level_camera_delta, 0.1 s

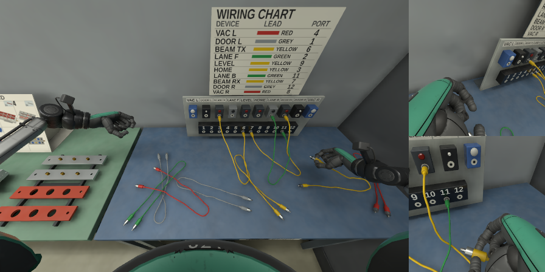R 457 480 322, -48 82 31, 57 3 82, 2, tips 18 34 106, 18 56 108, 6 45 63, -10 43 56, -22 41 51. L -290 379 392, 73 65 -22, -24 -5 -97, 11, tips 17 -28 106, 17 -66 108, 6 -43 74, -10 -40 66, -22 -39 60. Base. Head 0 45. Camera 595, 0 72 70, 100 0 0

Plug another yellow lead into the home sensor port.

R471481499510518515498t502518490i504482488m500499501r500500500l501500500 L500500500500500500501t500501500i500500500m500500500r500500500l500500500 B500500500 E500499
